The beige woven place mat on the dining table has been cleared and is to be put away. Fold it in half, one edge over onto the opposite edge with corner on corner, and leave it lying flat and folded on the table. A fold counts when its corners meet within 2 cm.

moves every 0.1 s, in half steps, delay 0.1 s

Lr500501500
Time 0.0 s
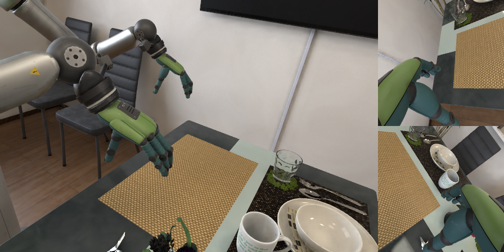C528 R482578352500600500600500496096t515488623i521606624m504606625r487607622l472604602e393550299 L493580457499600500400499504096t515512623i521394624m504394625r487393622l472396602e403566497

R494508510500504500500t500506501i500494501m500494500r500494500l500496502 L513508499500504500500t500494501i500506501m500506500r500506500l500504502
R481522526500512500500t500511501i500489501m500488500r500488500l500491504 L532520499500512500500t500489501i500511501m500512500r500512500l500509504
R467540543500522500500t500511501i500488501m500488500r500488500 L556536498500522500500t500488501i500512501m500512500r500512500
R460556555500528500500t500512500i500488500m500488500r500488500l500496502 L572550496499528497500t500487500i500512500m500512500r500512500
R459570557500532500500t500512500i500489500m500488500r500488500l500494503 L574562495499532497500t500488500i500511500m500512500r500512500l501506503
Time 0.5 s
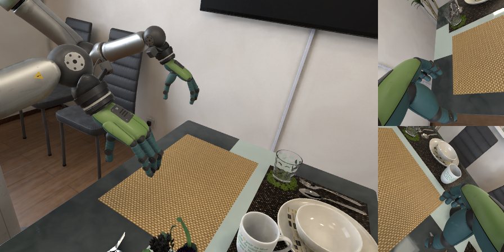C528 R476584359500600500599500484079t515499624i521593626m504594625r488594622l472596606e392554302 L502586456499600500401499515079t515500624i521407626m504406625r488406622l472404606e406564496

R461580553498534499500t500512500i500489500m500488500r500488500l501490503 L569574497499534497500t500488500i500511500m500512500r500512500l501510503
R470586543498534499500t500504500i500499500m500499500r500495500l501490502 L559584497499534497500t500495500i500501500m500501500r500505500l501510502
R477594533500532500500t501515499i500494500m500497500r500495500l500491501 L546592499499534497500t501485499i500506500m500503500r500504500l500509501
R484586521500528500500t500503500i500496500m500496500l500496500e486534541 L530584498499528497500t500497500i500504500m500504500r500503500l500503500
R492564509500522500500t500502500m500495500l500497500e493520526 L513564499499520497500t500493499i500506499m500505499l500502500
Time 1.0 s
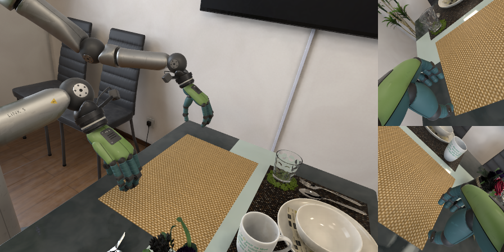C528 R468608371500600500589500455051t516516624i521582626m504584625r488581622l473583609e389568316 L518608456500600500411500545051t516483624i521418626m504416625r488418622l473417609e415558488

R498538503500512500500t500505500i500496500l500499500 L506538499499514497500t501483497i500512499m500509499r500501500l500501500
R499516502500504500500t500499500i500500499m500499500 L502516501t500503500i500499500m500501500
R500502500i500501500 L500502500
Li500494500
Li500498500
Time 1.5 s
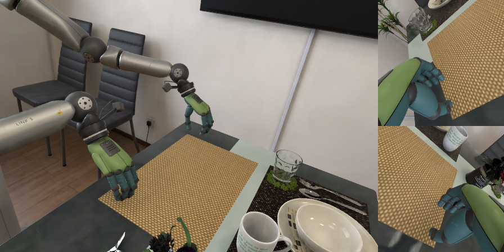C528 R467615371501600500585499448048t515516624i521579625m504580625r488580622l473582609e388571320 L519615456501600499415501552046t516483624i521422625m504421625r488420622l473418609e417556484

R500510500t500499500 L498510496
R499526497 L494524491
R499538497 L494536491
R500540500 L498540496
R499534502 L498536499
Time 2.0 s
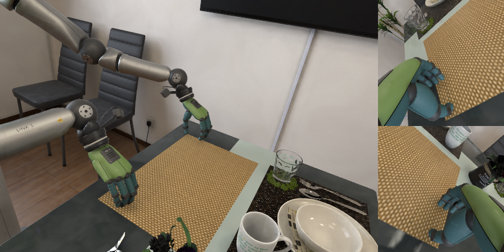C528 R467620371501600500585499448049t515515624i521580626m504580625r488580622l473582609e387572321 L518621454501600499415501552050t515485624i521421625m504421625r488420622l473418609e417557482

R500524500 L500526500
R499514497 L502514501
L499514502
Lt499499500
Lt499499501
hold
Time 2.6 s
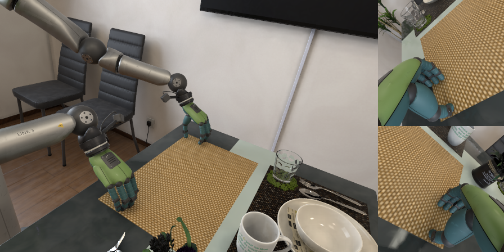C528 R467623371501600500585499448050t515514624i521579626m504579625r488580622l473582609e386573322 L518624454501600499415501552051t516487624i521421625m504421625r488420622l473418609e418556480

R498516499 L497516501t498499501
R498520499i500500499 L497522501r500501500
Rt500505500i500495500m500495500r500495500l500495500 Lt499495500i500505500m500505500r500505500l500505500
L495524504t500495500
Rr500495500l500495500 Li500505500m500505500r500505500l500505500
Ri500495500m500496500r500495500l500495500 Li500505500m500505500r500505500l500505500
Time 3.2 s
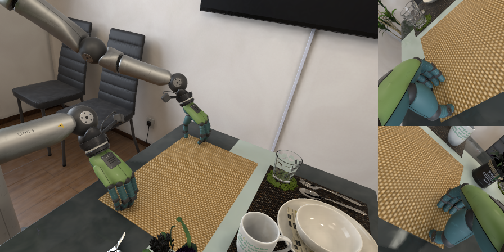C528 R467623371501600500585499448045t514515624i521576625m504575625r488575622l473578609e386573322 L518624454500600500415500552047t516487625i521425625m504425625r488424622l473422609e419556479

R497522498t501505500i500495500m500496500r500495500l500495500 Lt499495500i500505500m500505500r500505500l500505500
Ri500495500m500496500r500495500l500495500 Li500505500m500505500r500505500l500505500
Ri500495500m500496500r500495500l500495500 Lt499494500i500505500m500505500r500505500l500505500
Rt501505500i500495500m500496500r500495500l500495500 Li500505500m500505500r500505500l500505500
Rt501506500i500495500m500496500r500495500l500495500 Lt499493500i500506500m500505500r500505500l500505500
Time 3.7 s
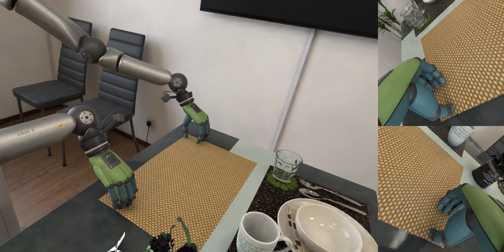C528 R467623371501600500585499448039t514516624i521570625m504570625r488568622l473570609e386573322 L518624454500600500415500552040t516487625i521431626m504433625r488432622l472430609e419555479

Rt501501500i500495500m500496500r500495500l500495500 Lt499492500i500506500m500505500r500505500l500505500
Ri500495500m500496500r500495500l500495500 Li500506500m500505500r500505500l500505500
Ri500495500m500496500r500495500l500495500 Lt499491500i500506500m500505500r500505500l500505500
Ri500495500m500496500r500495500l500495500 Lt500496499i500507499m500505500r500505500l500505500
Ri500495500m500496500r500494500l500495500 Li500507499m500505500r500505500l500505500
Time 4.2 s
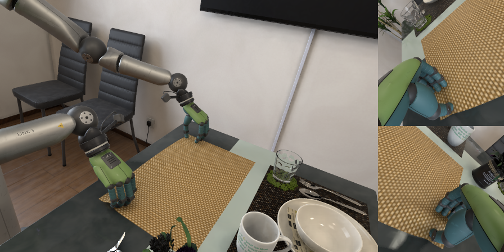C528 R468623371502600500585499448033t514515624i521563625m504564625r488560622l473562609e386573322 L518624454501600500415501552030t515484625i521439626m504441625r488440622l472438609e419556479

Ri500495500m500496500r500494500l500495500 Li500506500m500505500r500505500l500505500
Ri500496500m500496500r500494500l500495500 Li500505500m500505500r500505500l500505500
Ri500496500m500496500r500494500l500495500 Li500505500m500505500r500505500l500505500
Ri500496500m500496500r500494500l500495500 Li500505499m500505500r500506500l500506500
Ri500496501m500496501r500495499l500495500 Li500505499m500505500r500506500l501506500
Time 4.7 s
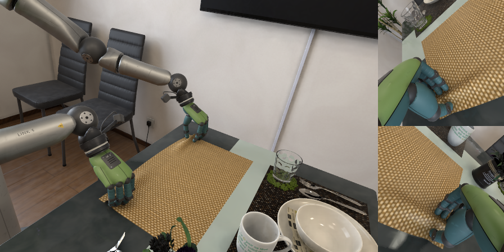C528 R468623371501600501585499448026t514515624i521556625m504557625r487551622l473554609e386573322 L519624454501600499415502552021t515484624i521448625m504449625r488448622l472446609e418556479

Ri500496501m500496501l500495500 Li500504499m500504500
Ri501496500m500496500
Ri501501499m500495500 Lt500482498i499504498m500501499
Ri500503500m500496500 Lt502470493i499510495m500504497
Rm500496501 Lt503462489i498514493m501507496
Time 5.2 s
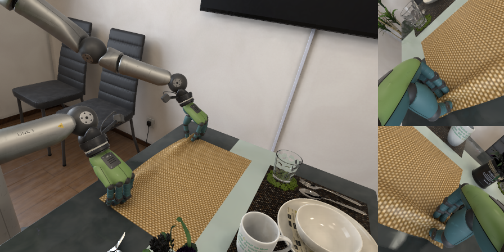C528 R468623371501600500585499448018t515516624i521550624m504549624r487547621l473549609e386573322 L518624454501600500415501552008t515477623i520454623m504454624r488453622l473451609e418556479

R497520498t501513500i500497500m500501500 Li498513494m501507497
Rt502526496i499491497m500498499 Lt502473490i497514493
Rt503537490i499485494m501495497 Li497515493
Rt503534488i498484493m501491496 Lt502472489
hold
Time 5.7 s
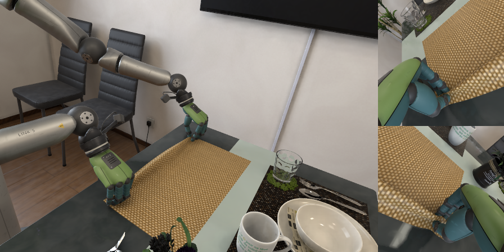C528 R467624372501600501586500448000t515532622i519546624m505545623r487547621l473548609e386573322 L518624454501600499415502552000t516469623i521454624m507456624r488453622l473451609e418556479

Ri499485492m500493497 Lt502471489i498515492
Rt503528489i498485492
Rt503529489 Li498516492
R498512496 L496514502
R498500496 L496502502
R493488500 L491488503t502471488
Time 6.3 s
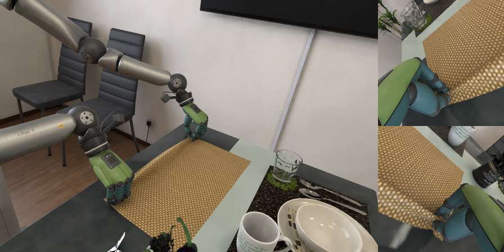C528 R467624372501600500585499448000t516533623i521546624m507544624r487547621l473548609e386573322 L518624454501600499415502552000t516469623i521454624m507456624r488453622l473451609e418556479

R485472505 L485474509
R474466514e500496493 L474468519
R462470523 L460470524
R449476531 L448476533
R437482538 L437480538
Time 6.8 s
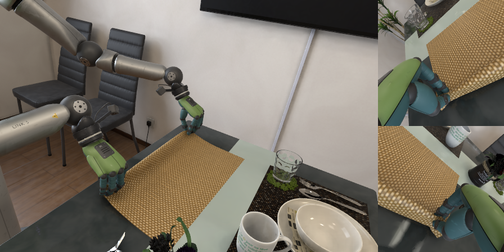C528 R462617374501600500585499448000t516534623i521546624m507545624r487547621l473548609e385573321 L512618457501600500415501552000t516468623i521454624m507455624r488453622l473451609e411562489

R434488540 L435486542
R437490538 L436490540
R445490534e490512512 L444492535
R453490529 L454490530
R469488518 L471486519
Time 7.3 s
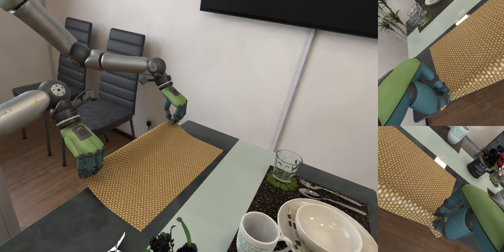C528 R445613385501600500585499448000t516534623i521546624m507545624r487547621l473548609e380578324 L496614468501600499415502552000t516468623i521454624m507455624r488453622l473451609e395569504

R484484511 L484482511
R500480500 L500480500
R515476491 L514478493
R529478481 L530478483
R540482476 L540482476
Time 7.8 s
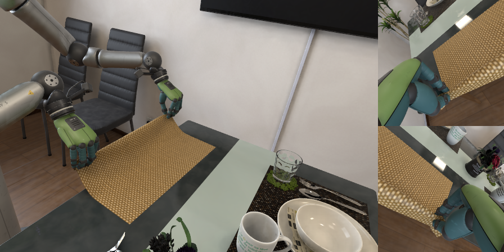C528 R442609386501600500585499448000t516534623i521546624m507545624r487547621l473548609e380578325 L493609470501600499415501552000t516468623i521454624m507455624r488453622l473451609e393568508

R544486472 L543486473
R544490472e520482484 L546492473
R533496478 L535496479
R515498491 L515498491
R503500499
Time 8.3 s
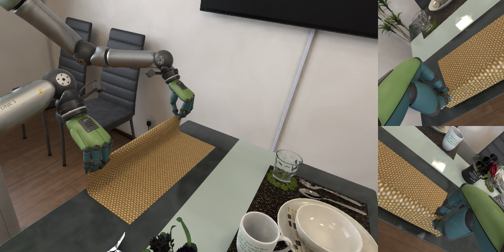C528 R453605380500600500585499448000t516534623i521546624m507545624r487547621l473548609e385574322 L504606463501600499415501552000t516468623i521454624m507455624r488453622l473451609e403565500

hold
hold
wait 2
R516504486 L519504486
R533508474500502500500 L540508471500502500500
R539512468 L547510464
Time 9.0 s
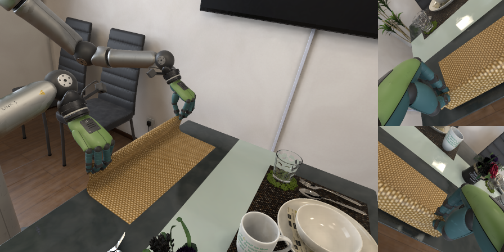C528 R454606379501600500585499448000t516534623i521546624m507545624r487547621l473548609e385574322 L505606462501600499415501552000t516468623i521454624m507455624r488453622l473451609e405564498

R537516472500502500500 L545516467500502500500
R532522476500502500500 L541522469500502500500
R528526478 L536526473500502500500
R520522484499502497500 L526522481501502498500
R512516489 L518516488
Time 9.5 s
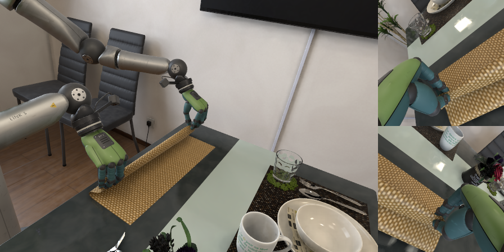C528 R464611371500600500584500446000t516534623i521546624m507545624r487547621l473548609e386572320 L517612453500600499416501554000t516468623i521454624m507455624r488453622l473451609e416557485

R506508494500502500500 L509508494
hold
hold
hold
hold
R505502496 L505502496
